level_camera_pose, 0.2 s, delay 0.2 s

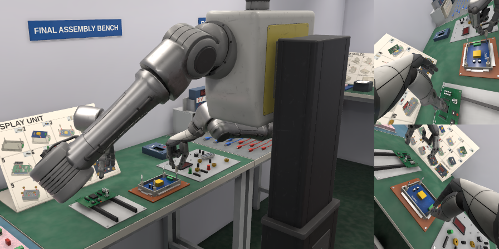R -40 538 1292, -4 100 2, -93 -5 37, 0, tips 17 39 134, 17 61 135, 7 47 72, -11 45 64. L -274 509 1203, 0 100 0, -2 0 -100, 87, tips 10 1 134, 26 -102 135, 7 -102 136, -11 -43 71. Base. Camera 1418, 0 28 96, 100 0 0
R490634573496600502407495537000t500500500i500500500m500500500r500500500 L431627551500600500498500400087t500500500i500500500m500500500r500500500 B500500500

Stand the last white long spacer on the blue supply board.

R490637573t500503499i500496499 L431627551500600500498500400086r500499500
